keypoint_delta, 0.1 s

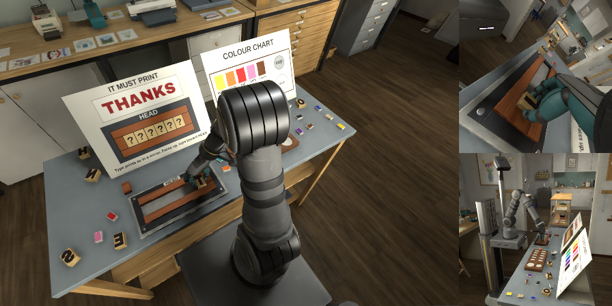R -103 627 349, 0 100 0, -88 0 -48, 26, tips 12 19 104, 18 57 105, 3 58 105. Base. Camera 666, 0 80 60, 100 0 0

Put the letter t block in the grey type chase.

R502500500486500494513501508t501506499i500496499m501499500 B500500500
